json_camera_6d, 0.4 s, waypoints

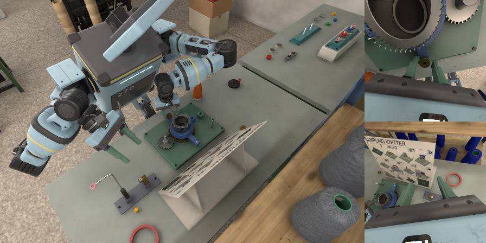R -155 87 673, 68 64 37, -39 74 -55, 60. L -67 -32 1092, 5 62 79, -97 21 -11, 34. Base. Camera 1750, -4 -62 -78
{"right": {"position": [-0.155, 0.087, 0.673], "rotation": [0.625, -0.232, -0.745, -0.389, 0.736, -0.555], "gripper": 0.060}, "left": {"position": [-0.067, -0.032, 1.092], "rotation": [0.228, 0.760, -0.609, -0.973, 0.208, -0.105], "gripper": 0.034}, "base": [0.000, 0.000, 0.000]}

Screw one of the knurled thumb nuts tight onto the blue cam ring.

{"right": {"position": [-0.155, 0.087, 0.673], "rotation": [0.625, -0.232, -0.745, -0.388, 0.736, -0.555], "gripper": 0.060}, "left": {"position": [-0.066, -0.032, 1.092], "rotation": [0.879, 0.347, -0.326, -0.474, 0.709, -0.522], "gripper": 0.034}, "base": [0.000, 0.000, 0.000]}
